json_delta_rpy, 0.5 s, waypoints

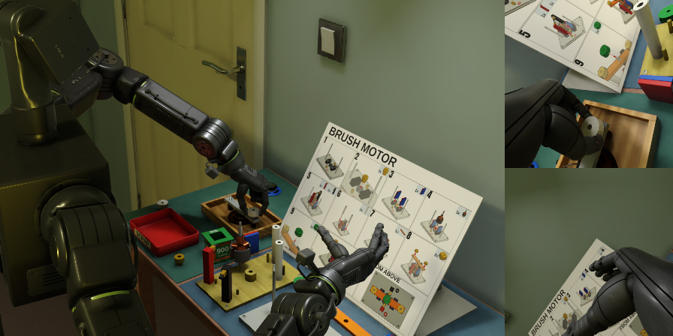R 506 -221 249, 42 89 16, 90 -43 1, 81, tips 13 -10 103, 18 89 104, 3 90 105, -11 90 102, -24 88 86. L 536 207 54, -2 1 -100, -87 49 2, 10, tips 11 -24 104, 12 -56 105, 6 -37 56, -8 -34 50, -18 -33 45. Base. Camera -99 -1059 884, 40 80 -45, 90 -45 0

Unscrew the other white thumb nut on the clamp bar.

{"right": {"position": {"x": -0.7, "y": 0.1, "z": 0.7}, "rotation": {"roll": -0.1, "pitch": 0.0, "yaw": 0.0}}, "left": {"position": {"x": 0.6, "y": 0.7, "z": -1.3}, "rotation": {"roll": -0.4, "pitch": -0.9, "yaw": 64.4}, "grip": 0.00, "thumb": {"thumb_x": 3.8, "thumb_y": -17.5, "thumb_z": -5.5}, "index": {"index_x": 3.2, "index_y": 20.6, "index_z": -7.0}, "middle": {"middle_x": 0.0, "middle_y": -1.0, "middle_z": -2.8}, "ring": {"ring_x": 0.0, "ring_y": -1.0, "ring_z": -2.7}, "little": {"little_x": 0.0, "little_y": -1.0, "little_z": -1.6}}, "base": {"forward": -0.1, "left": -0.1, "turn_left": 0.0}}
